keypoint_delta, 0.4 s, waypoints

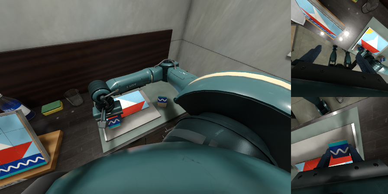R -158 434 247, 0 100 1, -92 0 -38, 54. L -391 125 142, 0 100 -1, 71 0 71, 110. Base. Head -45 46. Camera 499, 0 72 69, 100 0 0

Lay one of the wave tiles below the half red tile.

R490511494490499500511499498 L500500500 B500500500
